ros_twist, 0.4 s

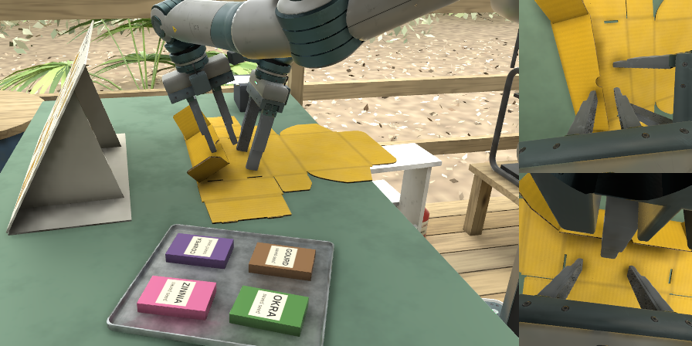R 595 69 17, 25 10 -96, 36 -93 0, 90. L 645 89 51, -30 -11 -95, -89 -34 32, 34. Base. Camera 440 1044 434, 12 -90 -42, -99 -14 1

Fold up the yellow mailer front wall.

right_twist: {linear: {x: 0.000, y: 0.000, z: 0.000}, angular: {x: 0.00, y: 0.00, z: 0.00}}
right_gripper: {position: 0.090}
left_twist: {linear: {x: 0.096, y: 0.038, z: 0.036}, angular: {x: 0.15, y: -0.41, z: 0.00}}
left_gripper: {position: 0.034}
cmd_vel: {linear: {x: 0.000, y: 0.000}, angular: {z: 0.000}}
